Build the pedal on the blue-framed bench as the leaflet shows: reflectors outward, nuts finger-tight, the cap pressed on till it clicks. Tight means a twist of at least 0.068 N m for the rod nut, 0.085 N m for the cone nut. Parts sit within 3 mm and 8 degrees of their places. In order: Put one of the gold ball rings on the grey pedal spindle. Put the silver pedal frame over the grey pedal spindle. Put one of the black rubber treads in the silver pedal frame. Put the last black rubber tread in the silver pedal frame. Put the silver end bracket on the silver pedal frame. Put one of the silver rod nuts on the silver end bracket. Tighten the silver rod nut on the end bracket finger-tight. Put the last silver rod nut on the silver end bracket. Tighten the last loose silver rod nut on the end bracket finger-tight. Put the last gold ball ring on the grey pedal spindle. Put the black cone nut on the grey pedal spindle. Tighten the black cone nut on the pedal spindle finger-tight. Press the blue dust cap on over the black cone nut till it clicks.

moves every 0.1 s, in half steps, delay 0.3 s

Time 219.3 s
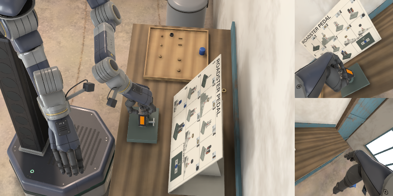C552 R452805433500600500536500407096t515488623i521606624m504606625r487607622l472604602e429821489 L500850501500600500400500505004t517468606i518440607m506457574r490460566l478461559e467809581

L499500516
L501500520
L505500522t497499500
L509500522
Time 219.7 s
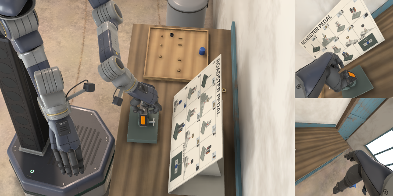C552 R452805433500600500536500407096t515488623i521606624m504606625r487607622l472604602e429821489 L504850502500600500400500505006t519469607i518438607m506457574r490460566l478461559e468810582

L511502521t496497498
L505502518t496496498
L494502508t498496498
L474498501t500499500
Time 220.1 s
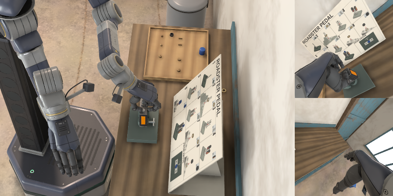C552 R452805433500600500536500407096t515488623i521606624m504606625r487607622l472604602e429821489 L504849505500600500400500506008t519470608i518438607m506457574r490460566l478461559e468811585

L462496500
L468498498t502501500
L482502497t501501500
L494502492
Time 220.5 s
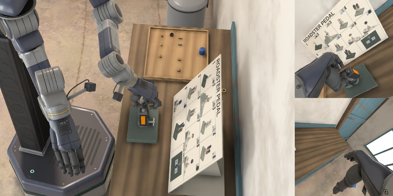C552 R453805433500600500536500407096t515488623i521606624m504606625r487607622l472604602e429821489 L503850507500600500400500505004t516466606i518438607m506456574r490460566l478461559e467813586

L497502490i500501500
L495500486i500502500
L493498484
L489498487
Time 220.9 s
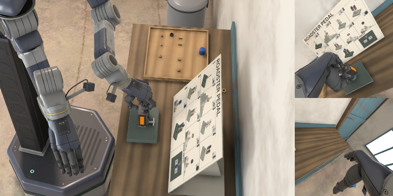C552 R452805433500600500536500407096t515488623i521606624m504606625r487607622l472604602e429821489 L499850505500600500400500505006t517467606i518437608m506457574r490460566l478461559e466812584

L489498491i500504499
L496498492i501505498
L510498497
L524500501
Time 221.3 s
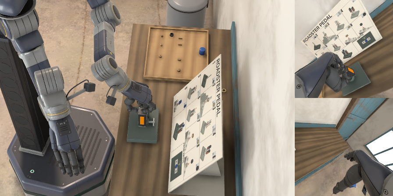C552 R452805433500600500536500407096t515488623i521606624m504606625r487607622l472604602e429821489 L498850502500600500400500505006t517468606i517436609m506457574r490460566l478461559e466811582

L532500504i500499500
L525500509
L513498511
L503498516
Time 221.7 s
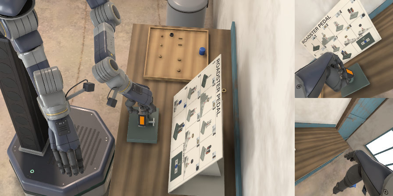C552 R452805433500600500536500407096t515488623i521606624m504606625r487607622l472604602e429821489 L501850501500600500400500505004t517468606i518440607m506457574r490460566l478461559e466810581

L499500518t499500500
L501500520
L503500522t496500500
L505502524t494500500
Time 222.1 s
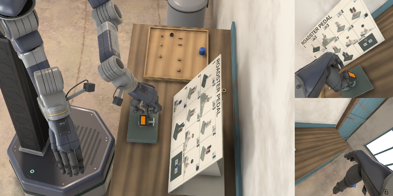C552 R452805432500600500536500407096t515488623i521606624m504606625r487607622l472604602e429821489 L504850502500600499400500505005t520468606i518438607m506457574r490460566l478461559e467810583

L507502526
L501502526
L491504527t489498498
L479504521t488497497
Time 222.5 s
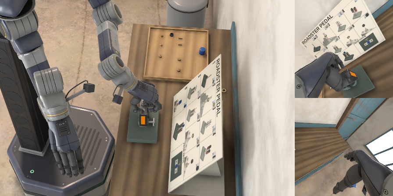C552 R452806432500600500536500407096t515488623i521606624m504606625r487607622l472604602e429821489 L504849503500600499400500506006t524469607i518438607m506457574r490460566l478461559e467811584

L470500506t494498498
L470502496t501500500
L477504491t504500501
L489504489
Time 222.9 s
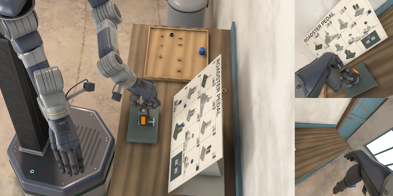C552 R453805433500600500536500407096t515488623i521606624m504606625r487607622l472604602e429821489 L502849507500600499400501505005t514468605i518438608m506456574r490460566l478461559e466813586

L495502490m500500501
L495500488t501500500
L491498486
L489498487
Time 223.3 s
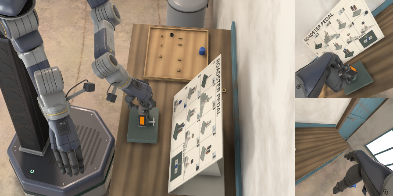C552 R452805433500600500536500407096t515488623i521606624m504606625r487607622l472604602e429821489 L499850506500600500400500505006t517468606i518437608m506457574r490460566l478461559e466813585

L489500489i500504499e505490490
L496500492
L506498496
L520498499i500501500
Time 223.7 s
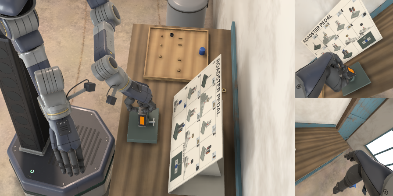C552 R453805433500600500536500407096t515488623i521606624m504606625r487607622l472604602e429821489 L499850503500600500400500505007t518468606i518435609m506457574r490460566l478461559e465811582

L530500504
L525500509i500499500
L513498511
L503498514
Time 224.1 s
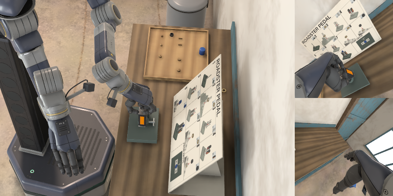C552 R452805433500600500536500407096t515488623i521606624m504606625r487607622l472604602e429821489 L500850501500600500400500505005t518468606i518439608m506457574r490460566l478461559e467809581

L499500518
L501502520t497500500
L505502522t496500500
L507502524t494499500
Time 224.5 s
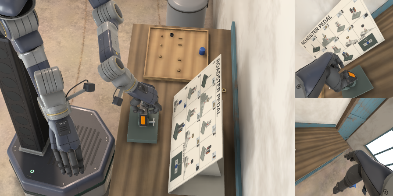C552 R452805433500600500536500407096t515488623i521606624m504606625r487607622l472604602e429821489 L504849502500600499400500505006t520468606i518438608m506457574r490460566l478461559e468810583

L507504526
L501504526
L495506524
L491504511t490496498
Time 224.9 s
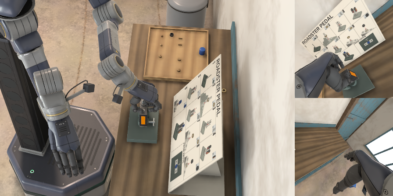C552 R452806432500600500536500407096t515488623i521606624m504606625r487607622l472604602e429821489 L504849504500600499400500506007t524470607i518438608m506457574r490460566l478461559e468811584

L485500487t495497498
L487498485t500499499
Lt503501500
hold
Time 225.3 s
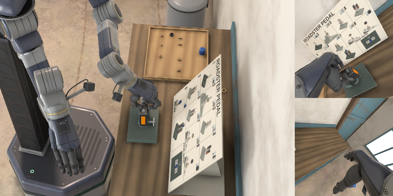C552 R452805433500600500536500407096t515488623i521606624m504606625r487607622l472604602e429821489 L503850507500600500400500505005t516468607i518438608m506457575r490460566l478461559e467812586

Lt502501501
L500498504
hold
L494498506
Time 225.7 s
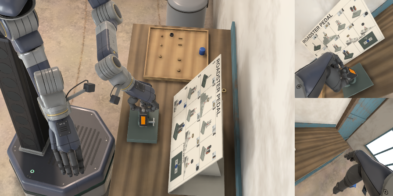C552 R452805432500600500536500407096t515488623i521606624m504606625r487607622l472604602e429821489 L502850504500600500400500505005t517468606i518438608m506457575r490460566l478461559e467811584

L485498517
L481498519
L486498507
L492502496
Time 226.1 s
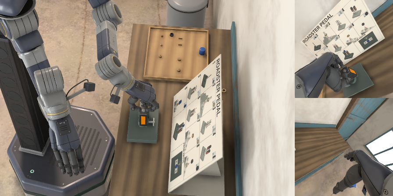C552 R452805433500600500536500407096t515488623i521606624m504606625r487607622l472604602e429821489 L501850505500600500400500505005t517468607i518438608m506457575r490460566l478461559e467812585

L496502492
L495500488
L493500484i500502500
L491498484
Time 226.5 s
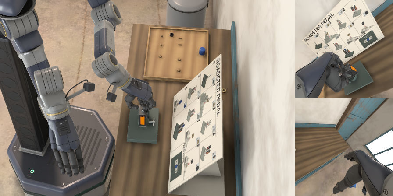C552 R452805433500600500536500407096t515488623i521606624m504606625r487607622l472604602e429821489 L499849506500600500400500505006t517468607i518437608m506456574r490460566l478461559e466812585

L489500487
L491500490i501504499
L500500494i501506498
L514498497
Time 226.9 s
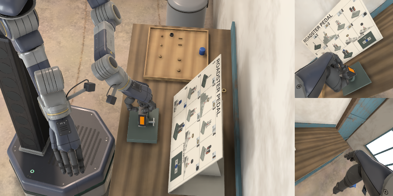C552 R452805433500600500536500407096t515488623i521606624m504606625r487607622l472604602e429821489 L499849503500600500400500505007t517468607i517435609m506457575r490460566l478461559e466811582

L530498502i500501500
L531500508i500499500
L519500511i500498500
L507500512
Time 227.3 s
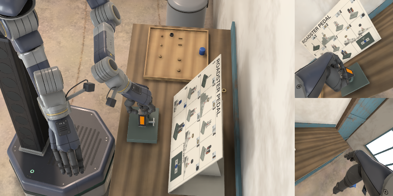C552 R452805433500600500536500407096t515488623i521606624m504606625r487607622l472604602e429821489 L501850501500600500400500505005t518468607i518440608m506457574r490460566l478461559e467810581

L501500516
L501500520t498499499
L503502522t496499499
L507502524
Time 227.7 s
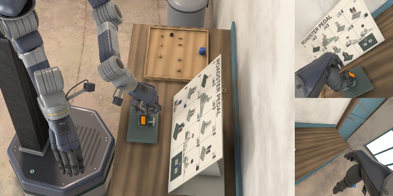C552 R452805433500600500536500407096t515488623i521606624m504606625r487607622l472604602e429821489 L504850502500600499400500505006t520469607i518438608m506457575r490460566l478461559e468810583

L509502526t493498498
L507502526t492496498
L503504522t491495497
L489502511t495495497
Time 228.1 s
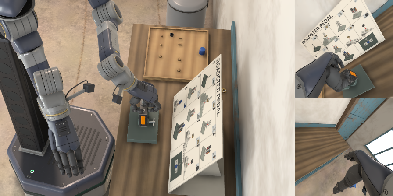C552 R452805432500600500536500407096t515488623i521606624m504606625r487607622l472604602e429821489 L504849504500600499400500506008t523470608i518438608m506457575r490460566l478461559e468811584

L470498502t499499499
L466498498t500501501
L470500494t503502501m500501499
L482504495
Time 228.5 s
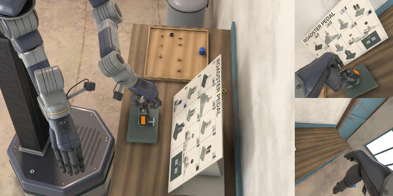C552 R453805433500600500536500407096t515488623i521606624m504606625r487607622l472604602e429821489 L503850507500600500400500505003t515466605i518438608m506456575r490460566l478461559e467813586

L496502492t502501501
L497500488
L495498486i500502500
L491498486i500503499
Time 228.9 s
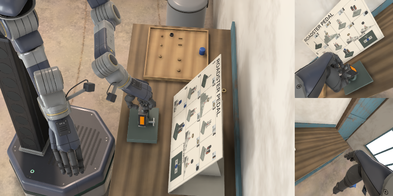C552 R452805433500600500536500407096t515488623i521606624m504606625r487607622l472604602e429821489 L499849506500600500400500505006t517467606i518437608m506456574r490460566l478461559e466813585

L487500489
L491500490
L500498494i501505498
L512498497i501505498
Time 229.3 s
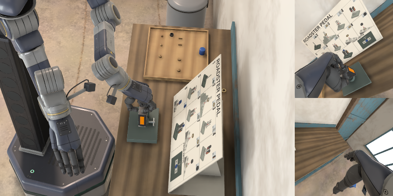C552 R453805433500600500536500407096t515488623i521606624m504606625r487607622l472604602e429821489 L499850503500600500400500505007t518468607i517436609m506456574r490460566l478461559e466811583

L528500500i500501500
L530500506i500499501
L519498511
L507498514e509500510
